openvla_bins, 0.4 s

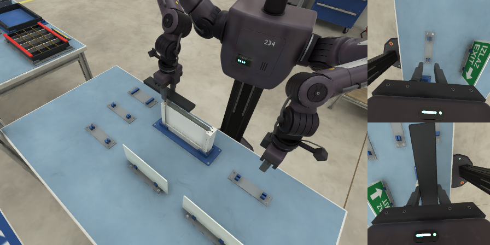R -62 -117 845, -5 63 78, 64 -58 51, 41. L 257 128 648, -5 63 78, -64 58 -51, 28. Base. Camera 762, 4 -63 -77

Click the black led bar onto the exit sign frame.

174 171 99 128 128 128 72 128 128 128 128 128 128 66 128 128 128
